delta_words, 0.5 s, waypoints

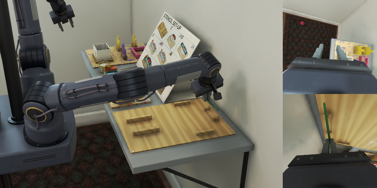R 240 756 1401, 9 85 52, -91 28 -30, 5. L -389 673 2025, 8 84 54, 92 -27 28, 45. Base. Camera 838, -1 47 88, 100 1 0

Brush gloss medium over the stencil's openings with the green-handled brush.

R left 122 up 36 near 28 tipnear 8 ccw 12 tipright 10 close 4 L right 0 B500500500
